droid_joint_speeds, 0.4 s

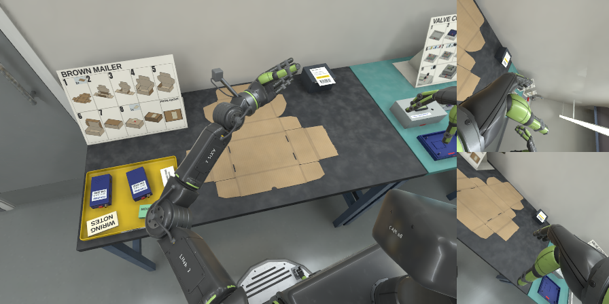R joints 54 128 -29 124 118 -66 12, 285 -422 335, 0 0 -100, 100 0 0, 96, tips 15 -12 123, 21 106 124, 4 106 125, -13 107 122, -28 104 102. L joints 73 16 -58 85 -79 23 -72, 546 -144 423, -16 -86 49, -73 44 53, 96, tips 15 12 123, 21 -106 124, 4 -106 125, -13 -107 122, -28 -104 102. Torso joints 417. Base. Camera 109 227 848, 50 -21 -84, -40 -92 -1

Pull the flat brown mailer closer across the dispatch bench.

[0.00, 0.00, 0.00, 0.00, 0.00, 0.00, 0.00, 0.00, 0.000, 0.000, 0.000, 0.000, 0.000, 0.000, 0.000, 0.000, 0.000, 0.000, 0.000, 0.000, 0.000, 0.000, 0.000, -0.53, -0.18, 0.26, 0.02, 0.40, -1.19, 0.39, 0.00, 0.000, 0.000, 0.000, 0.000, 0.000, 0.000, 0.000, 0.000, 0.000, 0.000, 0.000, 0.000, 0.000, 0.000, 0.000, 0.000, 0.000, 0.000, 0.000]
